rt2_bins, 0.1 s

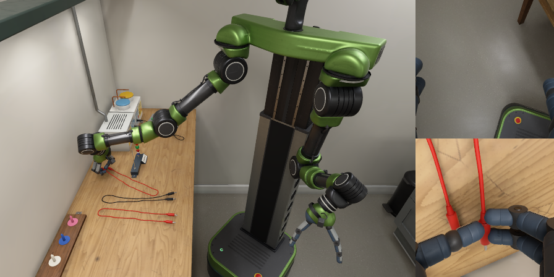R 530 -625 24, 2 -12 -99, 99 17 0, 1, tips 0 -9 126, 12 8 129, -12 9 130. L 362 360 153, 47 25 -85, 22 -96 -16, 126, tips 0 75 145, 12 -74 147, -12 -74 147. Base. Camera 1005 406 961, -64 -51 -58, -64 77 3

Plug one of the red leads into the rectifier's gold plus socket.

0 122 124 134 123 121 132 255 128 128 128 128 128 128 128 128 128 128 128 128 128 128 128 0 128 128 128 128 128 128 128 128 128 128 128 128
